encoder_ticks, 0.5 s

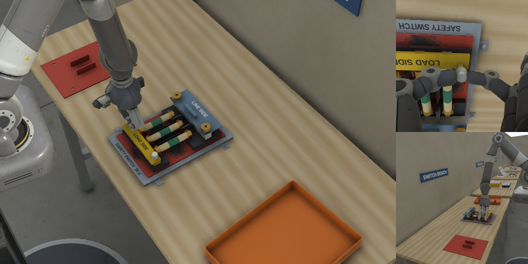R joints -9 35 11 134 -21 14 -67, 408 137 940, 0 5 -100, -16 99 5, 11, tips 0 -19 157, 30 103 173, 0 15 160, -30 103 173. Torso joints 909. Base. Camera 136 -1093 2293, 25 61 -75, 91 -42 -4
1945,2443,2174,3572,1809,2203,1283,11,0,-19,157,30,103,173,0,15,160,-30,103,173,909,0,0,2048

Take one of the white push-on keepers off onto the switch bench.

1981,2381,2217,3582,1836,2266,1280,0,0,3,142,30,109,169,0,-20,132,-30,109,169,909,0,0,2048
